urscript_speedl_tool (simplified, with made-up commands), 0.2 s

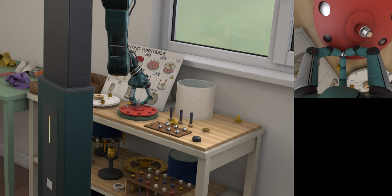R -9 627 2245, 0 100 0, -100 0 0, 13, tips 0 -14 137, 13 8 137, -13 8 137. Base. Camera 1449, 1 25 97, 100 -6 0

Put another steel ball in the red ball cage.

speedl(in_tool([-0.002, 0.001, -0.002, 0.00, 0.00, 0.00]), a=5)
rq_move(255)
set_thumb([0.000, -0.033, 0.022])
set_index([0.050, 0.025, 0.038])
set_middle([-0.050, 0.027, 0.038])
set_base([0.000, 0.000, 0.00])
